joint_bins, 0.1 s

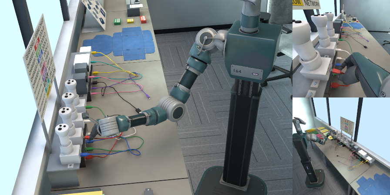R joints 37 15 26 65 -55 -103 132, 483 -570 137, 17 -54 -82, -95 -30 1, 2, tips 14 34 124, 16 59 125, 6 45 63, -10 43 56, -22 42 51. Torso joints 734. Base. Camera 1439 216 1168, -73 -38 -57, -43 90 -5

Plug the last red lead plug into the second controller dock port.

128 128 128 127 128 128 128 0 128 128 128 128 128 128 128 128 128 128 128 128 128 128 128 128 128 128 128
